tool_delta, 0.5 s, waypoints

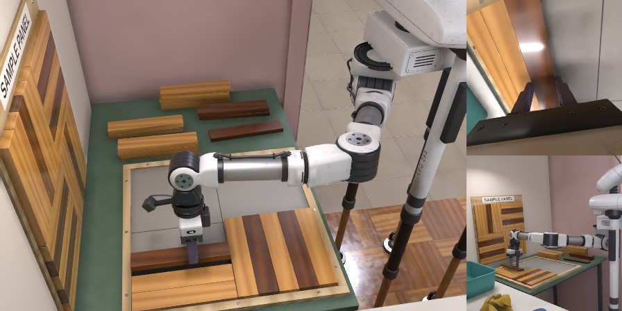R -93 927 714, 2 99 -14, -16 14 98, 44. Base. Camera 977, 0 67 75, 100 0 0

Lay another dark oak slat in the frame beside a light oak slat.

R501498514500500500491 B500500500
